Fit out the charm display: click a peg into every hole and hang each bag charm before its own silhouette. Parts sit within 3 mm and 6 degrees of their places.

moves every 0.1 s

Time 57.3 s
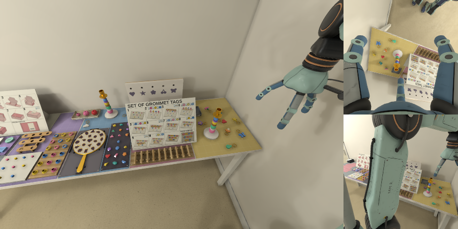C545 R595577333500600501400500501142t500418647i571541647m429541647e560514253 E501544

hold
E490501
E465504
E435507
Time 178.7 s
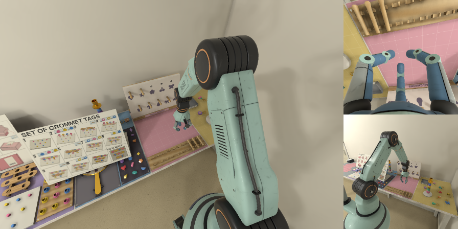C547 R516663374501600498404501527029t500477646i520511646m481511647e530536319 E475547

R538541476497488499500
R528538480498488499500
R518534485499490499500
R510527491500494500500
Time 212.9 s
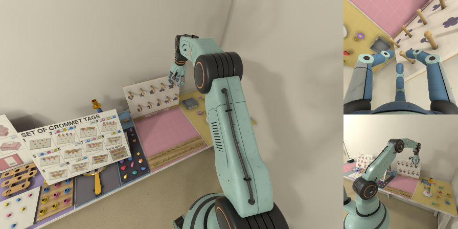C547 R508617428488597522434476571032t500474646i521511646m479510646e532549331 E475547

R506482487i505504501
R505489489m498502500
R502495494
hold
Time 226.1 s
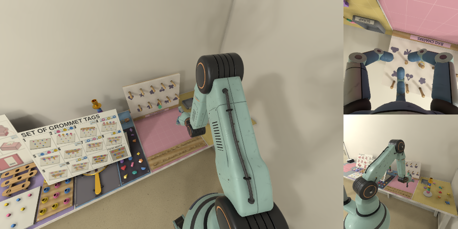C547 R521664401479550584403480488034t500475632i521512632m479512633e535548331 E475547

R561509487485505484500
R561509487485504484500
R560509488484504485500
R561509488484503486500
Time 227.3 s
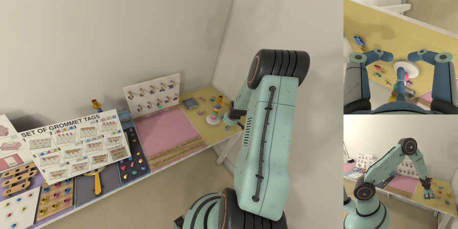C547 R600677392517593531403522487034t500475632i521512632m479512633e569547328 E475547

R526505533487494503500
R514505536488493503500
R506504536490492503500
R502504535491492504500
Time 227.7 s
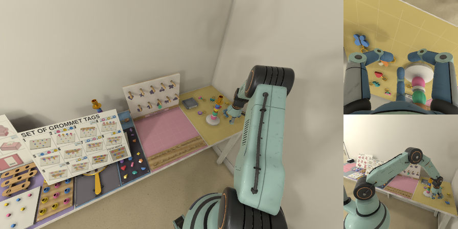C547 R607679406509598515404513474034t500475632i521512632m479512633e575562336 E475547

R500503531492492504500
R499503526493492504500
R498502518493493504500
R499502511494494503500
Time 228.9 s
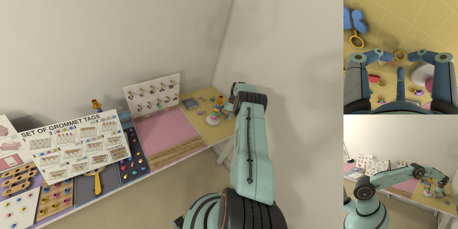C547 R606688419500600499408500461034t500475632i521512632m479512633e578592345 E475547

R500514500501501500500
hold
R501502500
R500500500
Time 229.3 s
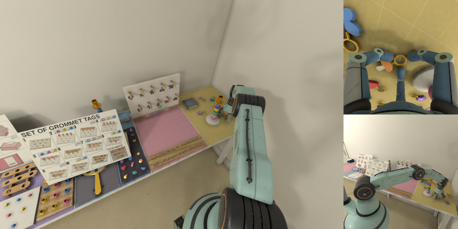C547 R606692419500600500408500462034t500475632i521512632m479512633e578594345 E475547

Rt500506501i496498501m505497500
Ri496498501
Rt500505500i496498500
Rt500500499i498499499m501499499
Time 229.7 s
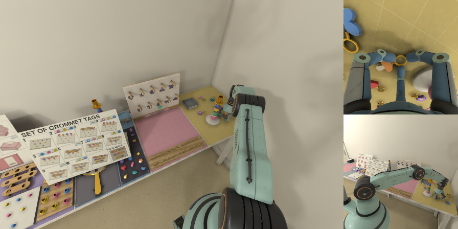C547 R606692419500600500408500462024t500480633i518510633m483510633e578594345 E475547

Rt500501498i496498497m504498497
Rt500502500i498499500m501499500
Rt500501500i497499499m503499499
Rt500502499i496497498m504498498
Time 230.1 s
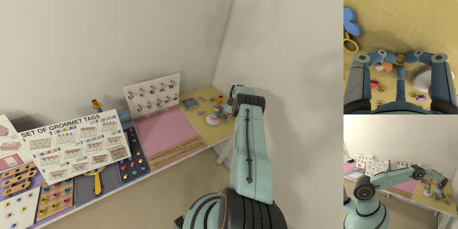C547 R606692419500600500408500462021t500481632i516509632m484509632e578594345 E475547

Ri495497497m505497497
Rt500503498i494496497m506497497
Ri495497497
hold
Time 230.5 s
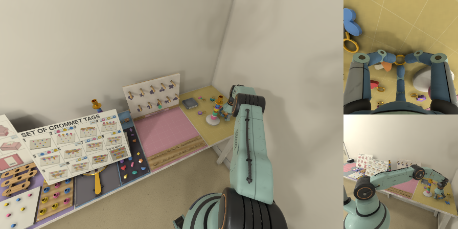C547 R606692419500600500408500462020t500480632i515509632m485508632e578594345 E475547

hold
R500493500
R500485500
R500477500
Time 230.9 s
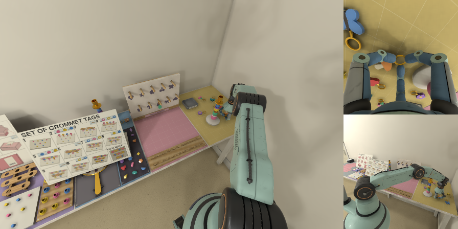C547 R606689419500600500408500462020t500480632i515509632m485509632e578591345 E475547

R500475499
R501481494503499500500
R502489488507498499500
R503492479508498498500
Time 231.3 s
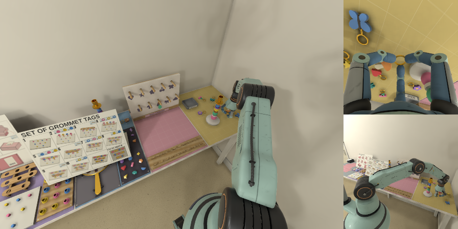C547 R606681417501600506408503460020t500480632i515509632m485509632e577578342 E475547

R502493472507499498500
R499493466506501498500
R496493462506503497500
R488493459506505496500
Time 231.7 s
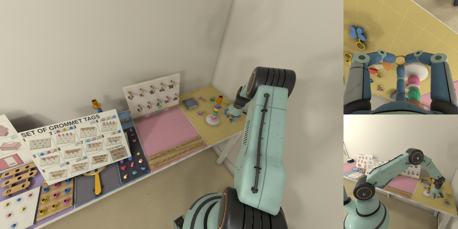C547 R606678403505599516408511463020t500480632i515509632m485509632e576559334 E475547

R477493460506507497500
R462494465507512499500
R450494471508516501500
R441495480509519504500
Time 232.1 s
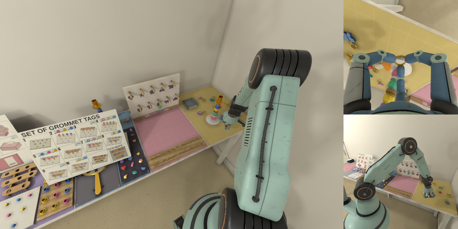C547 R591675388511596527403516481020t500480632i515509632m485509632e566543326 E475547

R440496488510520507500
R448497494509518508500
R457498499507515507500
R460497502507514508500
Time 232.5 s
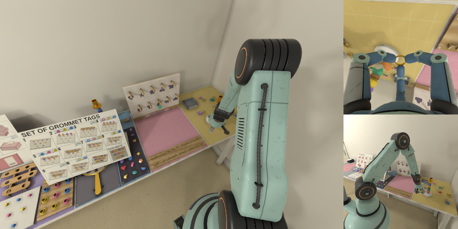C547 R569673385510592537401507509020t500480632i515509632m485509632e554538323 E475547

R454497504509515511500
R446496505511517515500
R442495506512519518500
R444495507513519519500
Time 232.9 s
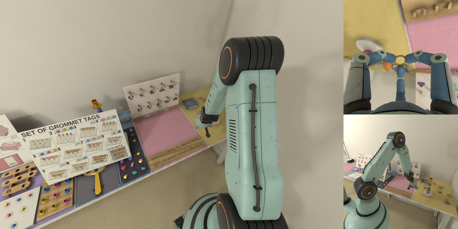C547 R546671387503587549407484534020t500480632i515509632m485509632e543537322 E475547

R445495507512518521500
R449495508511517523500
R451494509511516525500
R453494509511515525500i496496497
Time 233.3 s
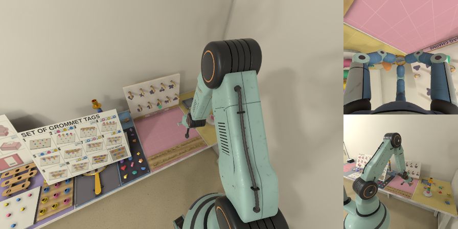C547 R523669391491576564430449550020t500480632i515509632m485509632e533539322 E475547

R455494509510513526500
R457493509509512527500
R459493509507511528500
R460494509507510528500
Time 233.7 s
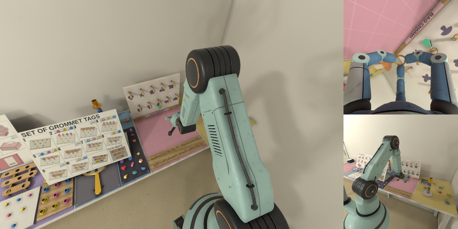C547 R506665394478563575461424552020t500480632i515509632m485509632e525544325 E475547

R462494510507509529500
R463493510506508529500
R465493510506506529500
R466494509506505530500
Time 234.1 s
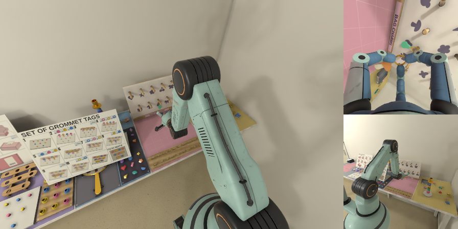C547 R486661399464540584510412546020t500480632i515509632m485509632e517552328 E475547

R468494510505505530500
R471494512505504530500
R474496512505503530500
R478498513504503529500
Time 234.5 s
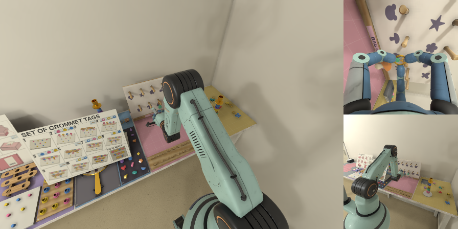C547 R473658404457516589551423538020t500480632i515509632m485509632e509564332 E475547

R484498512503502525500
R491499508503501517500
R496500505502501510500
hold
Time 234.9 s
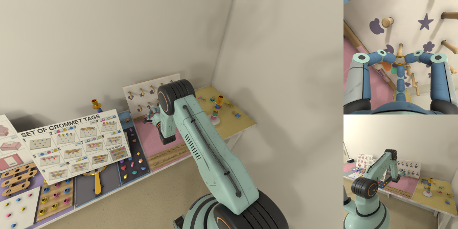C547 R468657408457500590571438534020t500480632i515509632m485509632e505573334 E475547

hold
hold
hold
R498502505502500500500
R495503510503500501500
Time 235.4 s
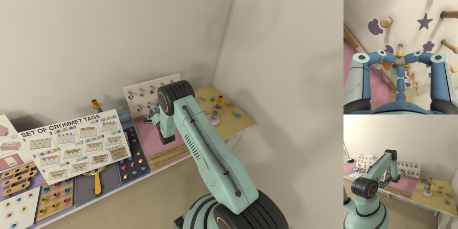C547 R468657409457499590572438533020t500480632i515509632m485509632e505574335 E475547

R493502514t500504499i496496497m505496497
R493500516
R494501515
R494502512t500503498m504497497
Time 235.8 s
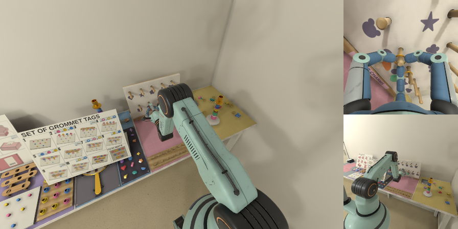C547 R465658415457497590572439532020t500480633i516508632m485508632e505578336 E475547

R495501510i497497498
R496501508t500502498i498498498m502498498
R498501504t500501500i499499500m501500500
Rt500499500i501501500m499501500
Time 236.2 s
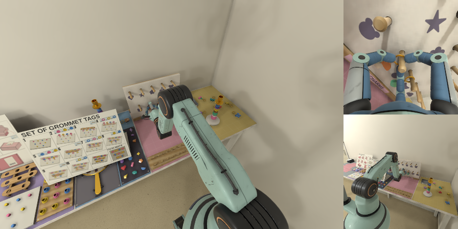C547 R463659419457497590572439532021t500480633i515508632m485508632e505579336 E475547

R500500500t500497500i503502500m497502500
Rt500494500i505503500m495503500
Rt500496500i505503500m494504500
Ri504503500
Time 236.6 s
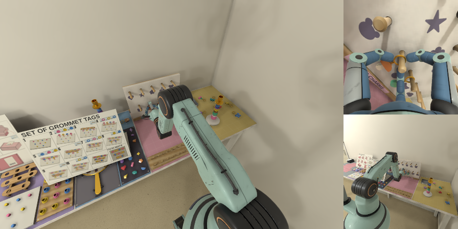C547 R463659419457497590572439532030t500475633i519511632m481511632e505579336 E475547

hold
hold
hold
hold
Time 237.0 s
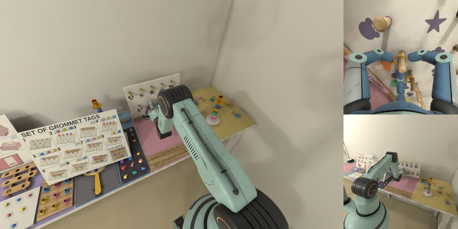C547 R463659419457497590572439532034t500475633i522512632m478512632e505579336 E475547

hold
hold
hold
R503499494
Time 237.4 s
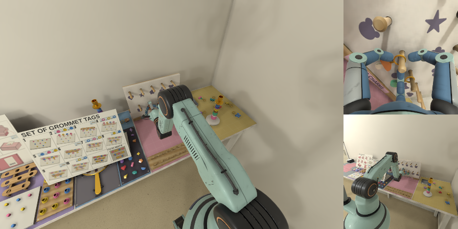C547 R463659419457497590572439532034t500475633i522512632m478512632e505579336 E475547

R506498487
R511498478
R515498470
R517494466
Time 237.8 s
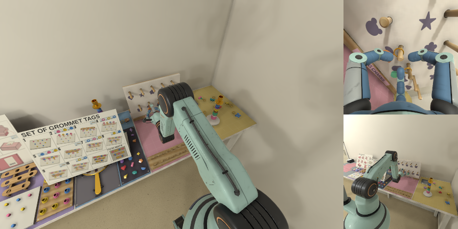C547 R468658409457497590572439532034t500475633i522512632m478512632e505575335 E475547

R518487464500500500500
R519477461
R521468459
R520465461
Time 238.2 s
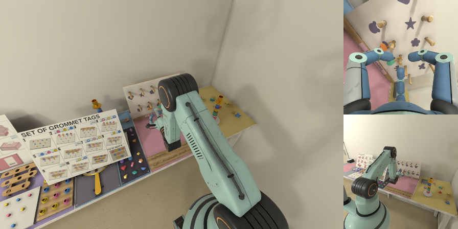C547 R477649393457498590572438533034t500475633i522512632m478512632e507564331 E475547

R518469467
R512478478501500501500
R507486487
R503493494
